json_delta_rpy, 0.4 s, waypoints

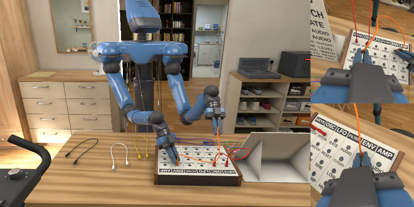R 692 192 882, 55 42 -72, 61 -80 0, 10. L 619 400 992, 69 3 -72, 4 -100 0, 9. Base. Camera 1498 93 1469, -94 0 -35, 0 100 1

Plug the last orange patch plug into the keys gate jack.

{"right": {"position": {"x": 0.8, "y": 0.2, "z": -1.8}, "rotation": {"roll": -2.4, "pitch": 3.4, "yaw": -0.1}, "grip": 0.23}, "left": {"position": {"x": 4.1, "y": 1.3, "z": -2.8}, "rotation": {"roll": -0.1, "pitch": 0.3, "yaw": 0.0}, "grip": 0.00}}
